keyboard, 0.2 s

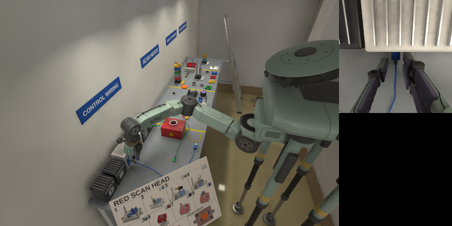R -231 758 595, -12 99 4, 32 0 95, 28. Base. Camera 1672, -3 61 79, 100 5 0

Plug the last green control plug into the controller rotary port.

> d17 r16 w1 e5 j7
